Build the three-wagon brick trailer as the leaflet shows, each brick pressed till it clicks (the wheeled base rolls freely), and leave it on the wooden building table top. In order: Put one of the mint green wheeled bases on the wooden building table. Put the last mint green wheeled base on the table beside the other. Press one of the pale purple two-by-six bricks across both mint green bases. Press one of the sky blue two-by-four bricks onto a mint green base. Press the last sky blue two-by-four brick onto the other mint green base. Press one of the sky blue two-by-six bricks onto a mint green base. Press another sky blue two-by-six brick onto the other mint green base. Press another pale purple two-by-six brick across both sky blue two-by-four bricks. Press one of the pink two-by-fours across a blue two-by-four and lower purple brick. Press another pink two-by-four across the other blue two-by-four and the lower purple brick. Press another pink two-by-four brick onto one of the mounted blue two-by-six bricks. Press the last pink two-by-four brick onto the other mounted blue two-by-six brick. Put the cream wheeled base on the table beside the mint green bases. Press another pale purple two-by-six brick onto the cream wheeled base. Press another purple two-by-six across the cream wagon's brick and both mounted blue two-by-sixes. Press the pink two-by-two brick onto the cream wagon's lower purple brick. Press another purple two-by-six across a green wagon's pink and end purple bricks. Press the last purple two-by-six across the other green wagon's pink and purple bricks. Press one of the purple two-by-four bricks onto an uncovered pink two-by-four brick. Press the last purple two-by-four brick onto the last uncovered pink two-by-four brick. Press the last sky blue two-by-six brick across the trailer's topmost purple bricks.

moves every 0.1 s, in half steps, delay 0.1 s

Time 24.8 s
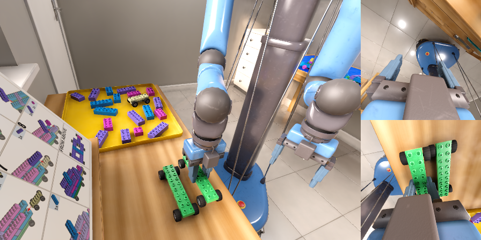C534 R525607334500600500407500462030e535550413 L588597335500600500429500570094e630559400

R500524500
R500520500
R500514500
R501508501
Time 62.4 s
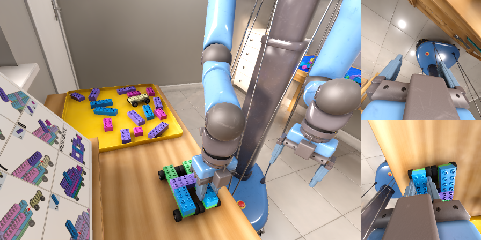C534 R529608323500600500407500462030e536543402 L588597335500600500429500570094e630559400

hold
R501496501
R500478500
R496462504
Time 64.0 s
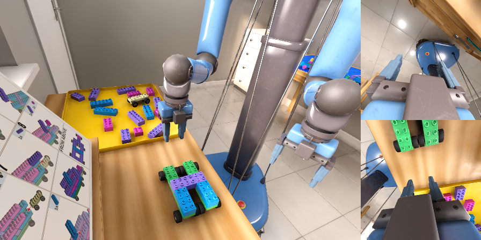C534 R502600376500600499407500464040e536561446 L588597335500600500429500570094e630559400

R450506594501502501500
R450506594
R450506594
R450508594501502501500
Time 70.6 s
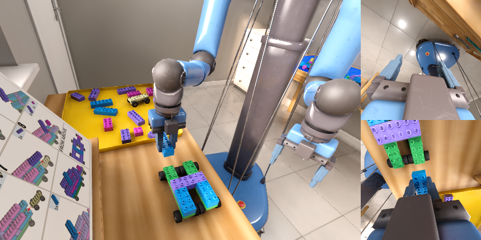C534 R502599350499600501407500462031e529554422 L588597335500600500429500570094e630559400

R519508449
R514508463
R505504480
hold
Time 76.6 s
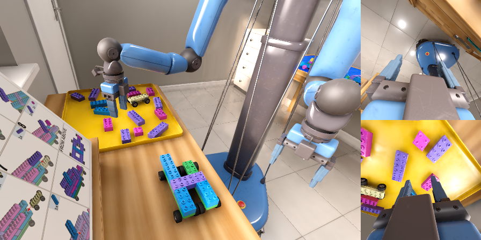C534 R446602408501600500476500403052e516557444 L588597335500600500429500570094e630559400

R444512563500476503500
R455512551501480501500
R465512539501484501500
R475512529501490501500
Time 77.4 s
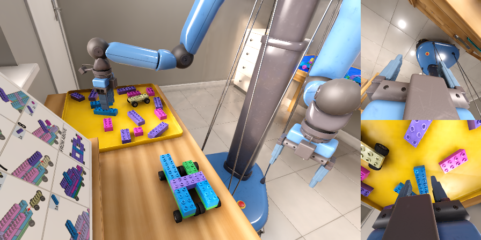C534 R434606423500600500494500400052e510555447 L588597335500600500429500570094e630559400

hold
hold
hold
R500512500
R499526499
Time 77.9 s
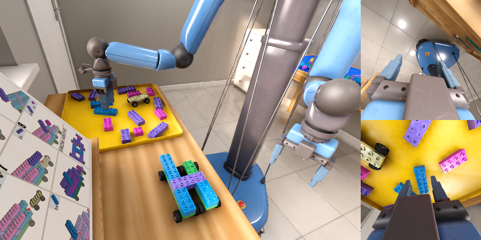C534 R434607423500600500494500400052e510555447 L588597335500600500429500570094e630559400

R500534500
R500534500
R500528500
R500518500
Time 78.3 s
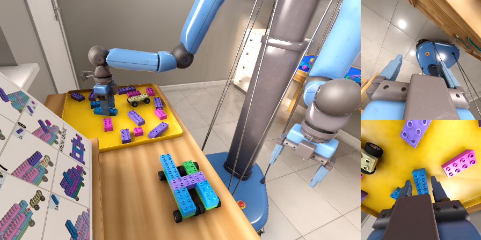C534 R434615422500600500494500400052e510555447 L588597335500600500429500570094e630559400

R500510500
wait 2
R500498500500500500460
R500498500500500500460
R500500500500500500460
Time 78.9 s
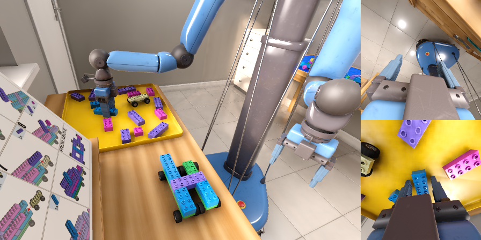C534 R434615422500600500494500400052e510555447 L588597335500600500429500570094e630559400

hold
R500500500500500500463
R500498500
hold
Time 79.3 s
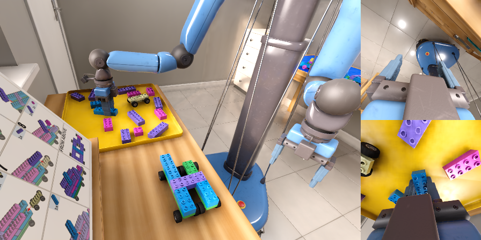C534 R434615422500600500494500400031e510555447 L588597335500600500429500570094e630559400

hold
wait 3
R500492500
R504482496500502500500
R525472477500504500500
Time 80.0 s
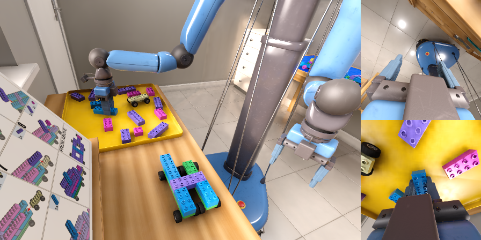C534 R434614422500600500493500400031e510555447 L588597335500600500429500570094e630559400

R549466458500508500500
R566468444500514500500
R576472434500518500500
R578478431499522499500
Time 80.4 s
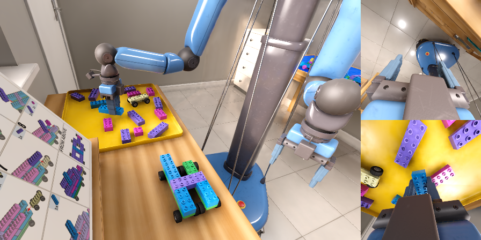C534 R448606410499600500484500401031e519558446 L588597335500600500429500570094e630559400

R578484431499526499500
R578486428499530499500
R578488428500532497500
R580488430500534497500
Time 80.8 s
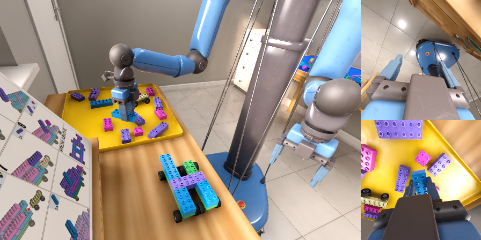C534 R467603393500600500459500409031e526559444 L588597335500600500429500570094e630559400

R580490430499536499500
R580490430499536499500
R578492428499538499500
R578492428499538499500
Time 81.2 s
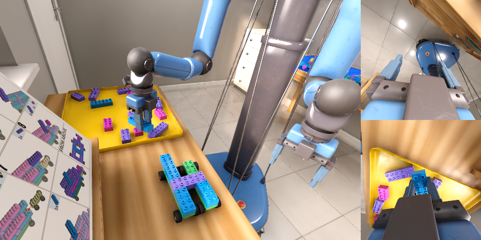C534 R485601377500600500435500424031e530559441 L588597335500600500429500570094e630559400

R580492427499536499500
R580494427500536500500
R580496430501534499500
R578496428499530499500
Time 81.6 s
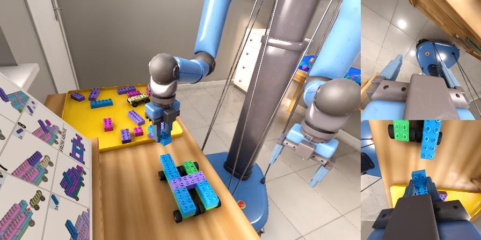C534 R503600361499600501417500444031e532558434 L588597335500600500429500570094e630559400

R577498430499528499500
R569502438499524499500
R556502448499520499500
R545504460499514499500
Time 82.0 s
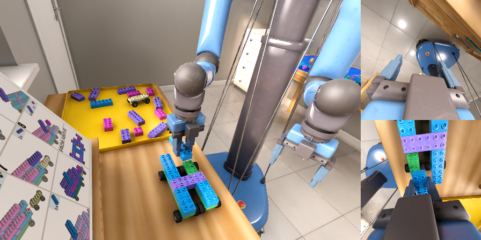C534 R517600348500600500409500459031e534556426 L588597335500600500429500570094e630559400

R534508471500510500500
R517506483
R504500496
hold
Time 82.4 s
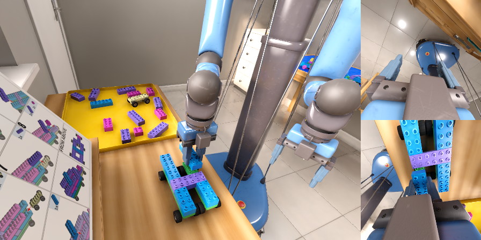C534 R520601345500600500408500462031e535555423 L588597335500600500429500570094e630559400

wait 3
R500500500
hold
hold
R499514499
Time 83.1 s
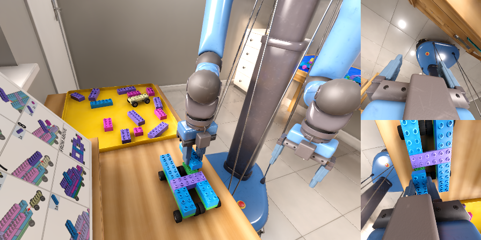C534 R520601345500600500408500462031e535555423 L588597335500600500429500570094e630559400

R499528499
R500526497
R503518497
R503512497
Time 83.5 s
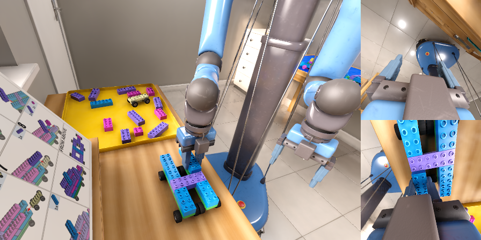C534 R520607345500600500408500462031e535555423 L588597335500600500429500570094e630559400

R501510499
R499508499
R497506500
R497512503
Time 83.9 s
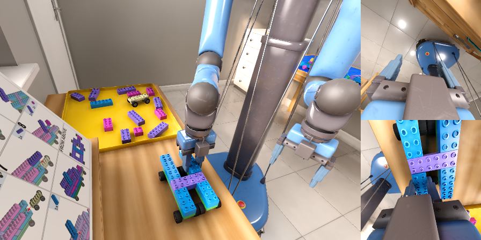C534 R520608345500600500408500462031e535555423 L589597335500600500429500570094e630559400

R500520506501500499500
R500528508
R500534511504500499500
R502530510
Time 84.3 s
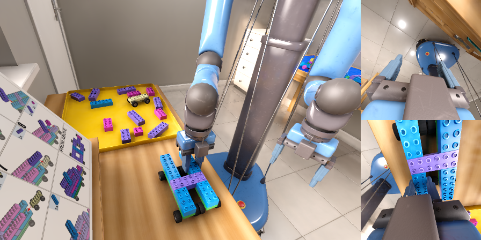C534 R520609345500600500408500462031e535555423 L589597335500600500429500570094e630559400

hold
hold
hold
hold
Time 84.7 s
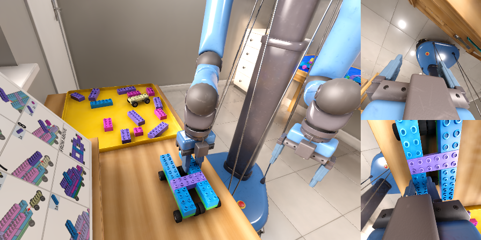C534 R520609345500600500408500462031e535555423 L589597335500600500429500570094e630559400

hold
R499514504503500500500
R499502501501500501510
R499500499
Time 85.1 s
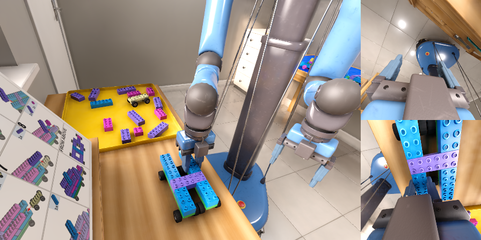C534 R520609345500600500408500462031e535555423 L588597335500600500429500570094e630559400

hold
hold
R501494501
R501476501
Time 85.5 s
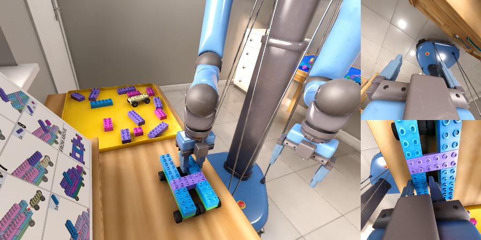C534 R520608345500600500408500462041e535555423 L588597335500600500429500570094e630559400

R497460503500502500511
R485464524499512499500
R470476551500524500500
R457488570500530500500
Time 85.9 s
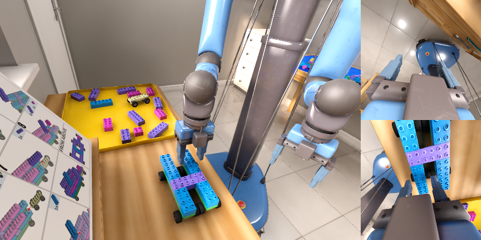C534 R517601350500600500404500471052e534556427 L588597335500600500429500570094e630559400

R451496578500532500500
R451500581501534499500
R453502580501536499500
R450506580501538501500
